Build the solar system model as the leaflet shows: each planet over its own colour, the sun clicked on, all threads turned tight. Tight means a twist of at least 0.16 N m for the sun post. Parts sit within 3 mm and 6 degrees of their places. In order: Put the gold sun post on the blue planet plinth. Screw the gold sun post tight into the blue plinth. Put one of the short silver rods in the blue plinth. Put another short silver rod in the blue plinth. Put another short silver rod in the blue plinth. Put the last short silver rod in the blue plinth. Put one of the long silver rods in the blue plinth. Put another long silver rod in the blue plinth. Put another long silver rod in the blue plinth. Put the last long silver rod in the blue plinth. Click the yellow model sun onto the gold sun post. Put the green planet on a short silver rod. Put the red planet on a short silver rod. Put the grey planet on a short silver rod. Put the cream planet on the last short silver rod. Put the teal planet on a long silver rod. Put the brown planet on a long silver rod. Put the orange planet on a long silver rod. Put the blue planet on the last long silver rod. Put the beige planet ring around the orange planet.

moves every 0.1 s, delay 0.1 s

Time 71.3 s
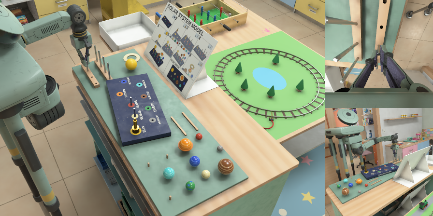C544 R404733576500600500419500442006e332686523

R516474483e507467495
R527481471e508473497
R534489464
R537493460
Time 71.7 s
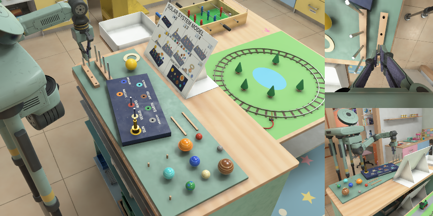C544 R410724569500600500419500441006e334677522

R537497460e515497511
R537497460e518498513
R538497459
R538496459
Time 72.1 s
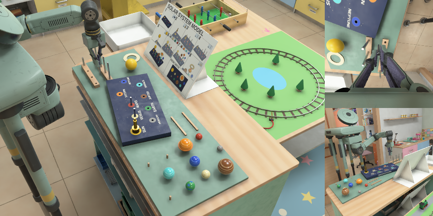C544 R425721553500600501419500442006e340674525

R538497460
R537497461
R537497460e534492514
R537496460e538495515
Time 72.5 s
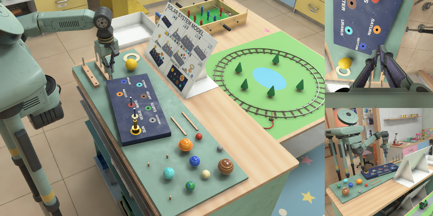C544 R441720536500600500419500442006e352668530

R538496460e543504519
R537497460e546502516
R537497460e551504514
R538496459500500500500e554503512
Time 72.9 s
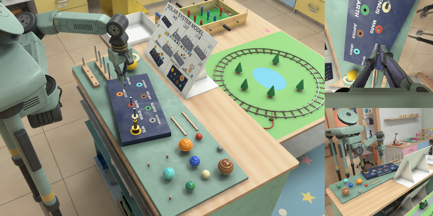C544 R457719519500600500419500442006e369668537

R538496460
R537498461e554499502
R537500460e557505501
R535506462e553505498
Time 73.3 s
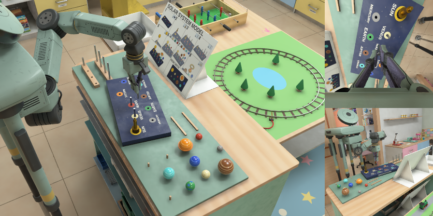C544 R474717500499600500419500442006e397668540

R528518469
R518529480
R509533491
R503530497
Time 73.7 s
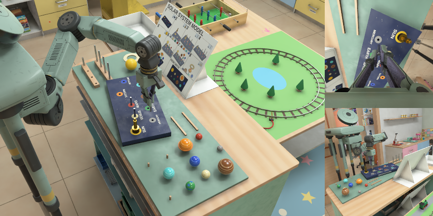C544 R484724489499600500419499441006e410670539

R500519500
hold
hold
hold
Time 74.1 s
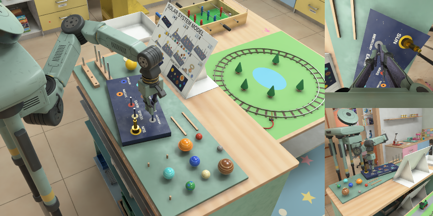C544 R485732488500600500419500441006e411673540

R500500500
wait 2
R500501500
R500502500
R500503500
R500505500
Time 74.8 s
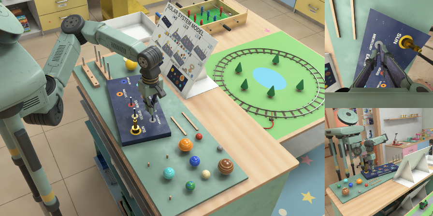C544 R485732488500600500419500442006e411673540

R500506500
R500506500
R500506500
R500505500
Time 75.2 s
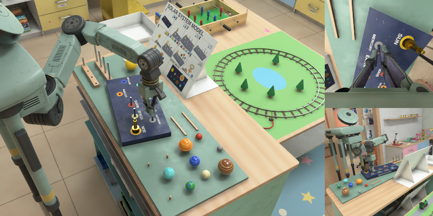C544 R485735488500600500419500442006e411674540

R500505500
R500505500
R500506500
R500506500
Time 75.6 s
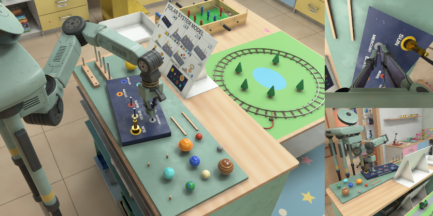C544 R485737488500600500419500442006e411675540

R500505500
hold
hold
R500501500500500500511
hold
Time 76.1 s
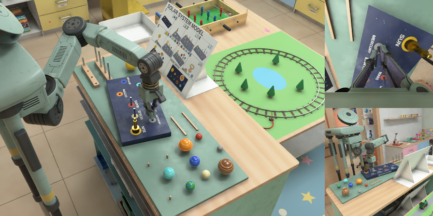C544 R485738488500600500419500442006e411676541

hold
hold
hold
hold
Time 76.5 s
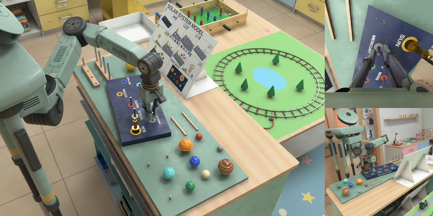C544 R485739488500600500419500442017e411676541

R500497501
R500486501
R499473501500500500503
R494463506
R487462514
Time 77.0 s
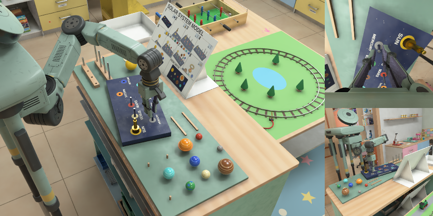C544 R484731489500600500419500442020e409672540

R476471527500499500500
R467483537500498500500
R462492543500497501500
R461497544
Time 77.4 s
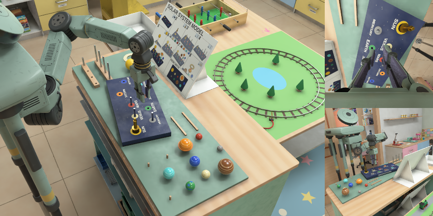C544 R474720501501600500420501440020e391672542

R460498545500498501500
R461498544500498500500
R460498545500497500500
R460499545e450499485
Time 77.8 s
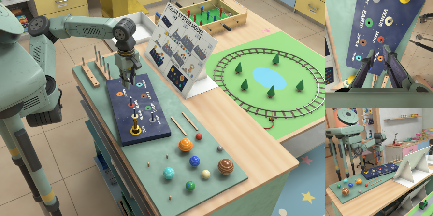C544 R458719519501600500422500438020e369678541

R461499545500498501500e454494482
R461498544501497501500
R461497545e464500483
R461498544500498501500e467493480
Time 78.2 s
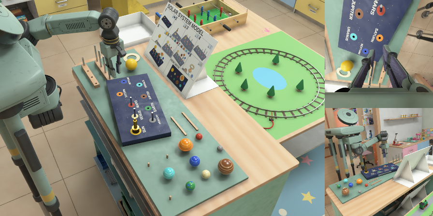C544 R443719535500600500424500435020e355677535

R461498543500498501500e471497482
R460498545501497500500
R462498544501497500500e481498486
R462498544e485490485
